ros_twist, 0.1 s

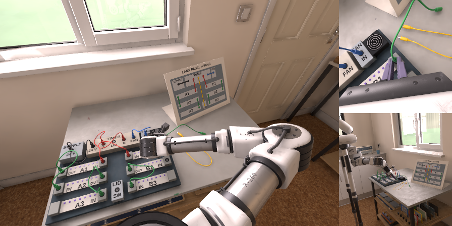R 650 -106 57, 51 -29 -81, -50 -86 0, 10. Base. Camera 247 -23 659, 70 -20 -69, -28 -96 0

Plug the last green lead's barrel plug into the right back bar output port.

twist: {linear: {x: 0.000, y: 0.001, z: 0.030}, angular: {x: 0.00, y: 0.00, z: 0.00}}
gripper: {position: 0.000}
cmd_vel: {linear: {x: 0.000, y: 0.000}, angular: {z: 0.00}}
